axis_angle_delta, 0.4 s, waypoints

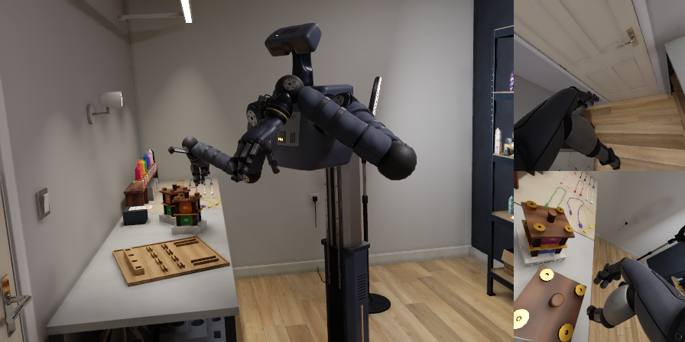R 117 -749 228, -1 -1 -100, -72 -70 1, 39, tips 14 20 124, 24 74 126, 6 74 125, -10 40 66, -21 39 59. L 457 319 436, 0 0 -100, -100 0 0, 96, tips 15 12 123, 21 -106 124, 4 -106 125, -13 -107 122, -28 -104 102. Base. Camera 1071 1307 625, -52 -84 -16, -84 54 -6

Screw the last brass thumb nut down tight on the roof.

right position: -0.3 3.7 1.6; rotation: -0.09 0.62 0.78 0.5; gripper: 3.9; thumb: 0.0 0.0 0.0; index: 0.0 0.0 0.0; middle: 0.0 0.0 0.0; ring: 0.0 0.0 -0.1; little: 0.0 0.0 0.0
left position: 0.0 0.1 0.0
base: 0.0 0.0 0.0
